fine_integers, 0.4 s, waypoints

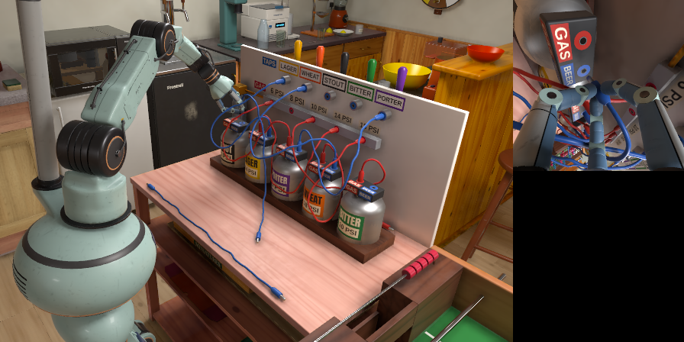R 651 307 261, 55 -31 -78, 68 -38 63, 10, tips 0 -11 144, 13 4 145, -13 4 145. Base. Camera -305 -945 844, 57 67 -47, 78 -63 3
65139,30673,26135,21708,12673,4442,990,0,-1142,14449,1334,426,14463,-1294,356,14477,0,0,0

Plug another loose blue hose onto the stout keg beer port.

65280,30446,25314,21731,12697,4395,0,0,-110,13883,-372,-272,13462,510,-247,13470,18,-7,-2
